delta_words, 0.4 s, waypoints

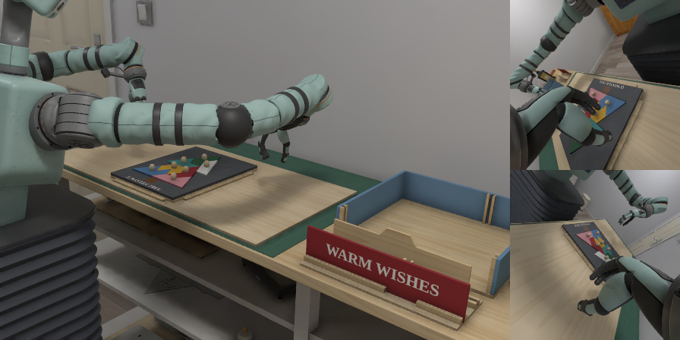R 59 487 1414, 0 100 0, -84 0 54, 40, tips 13 13 105, 20 65 106, 5 66 105. L -328 457 1640, 0 100 0, -48 0 88, 40, tips 12 -13 105, 20 -65 105, 6 -66 105. Base. Camera 1409, 1 35 94, 100 -2 0

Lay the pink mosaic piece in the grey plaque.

R right 0 close 1t500500500i500500500m500500500 L right 1 down 1 near 2 tipaway 0t500500500i500500500m500500500 B500500500
